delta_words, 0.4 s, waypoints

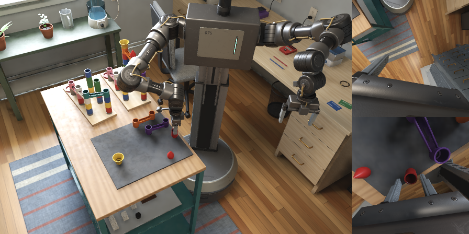R 34 1293 1195, 0 100 0, -12 0 99, 50. L 527 949 933, 0 100 -1, 99 0 -11, 110. Base. Camera 1368, 2 71 70, 100 -3 0

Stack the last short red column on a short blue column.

R down 32 tipaway 0 L right 0 tipaway 0 B500500500
